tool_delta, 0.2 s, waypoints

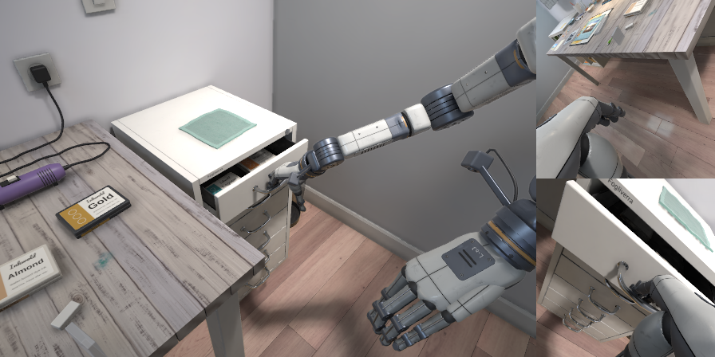R 52 609 656, 0 100 1, -74 -1 68, 96, tips 15 -12 123, 21 108 123, 4 106 125, -13 107 122, -28 104 102. L 199 404 218, 0 100 0, 97 0 23, 96, tips 15 12 123, 21 -106 124, 4 -106 125, -13 -107 122, -28 -104 102. Camera 640, 0 63 77, 100 0 0

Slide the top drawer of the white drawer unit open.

R499477504500500500500i500498501 L500500500
